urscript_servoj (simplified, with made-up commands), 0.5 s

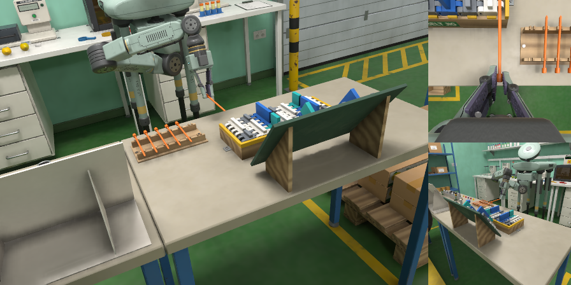R joints 63 108 -61 126 -77 94 -112, 633 32 953, 34 -1 -94, 0 -100 1, 11. Torso joints 551. Base. Camera 1792 -378 1462, -81 29 -51, 39 91 -10
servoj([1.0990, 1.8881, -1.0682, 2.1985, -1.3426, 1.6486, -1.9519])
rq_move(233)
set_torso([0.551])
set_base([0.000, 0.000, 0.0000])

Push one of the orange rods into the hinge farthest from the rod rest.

servoj([0.7519, 2.0109, -1.0857, 2.0797, -1.2952, 1.7011, -1.7054])
rq_move(254)
